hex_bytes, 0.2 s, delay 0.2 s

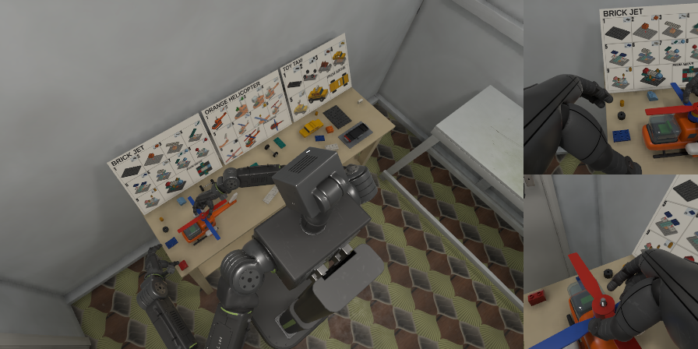R -211 1270 475, -14 76 -63, -98 -1 21, 25, tips 13 13 104, 13 65 105, 6 36 62, -8 33 55, -18 33 49. L -307 1182 286, 38 79 48, 78 0 -62, 78, tips 13 5 104, 19 -84 105, 5 -87 105, -8 -34 55, -18 -33 50. Base. Camera 1404, 2 89 46, 100 -2 0

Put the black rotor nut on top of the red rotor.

7706DB6257817F7895B018008008008008008008008008008008008008008008008426C983E72874CA422D88008008007FF80E8017FF81F800800800800800800800800800800
